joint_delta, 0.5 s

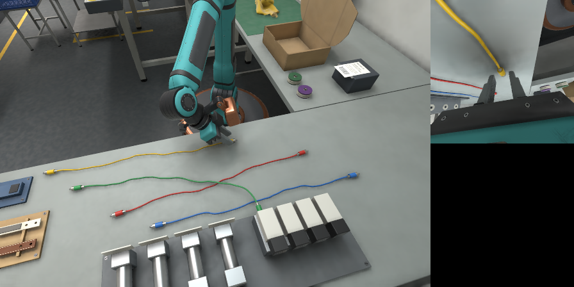R joints 12 -3 116 36 85 -121, 561 32 29, -11 63 -77, -98 -18 0, 30. Camera 1035 35 625, -60 -6 -80, -7 100 -3

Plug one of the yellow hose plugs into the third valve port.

R497502512503484492500
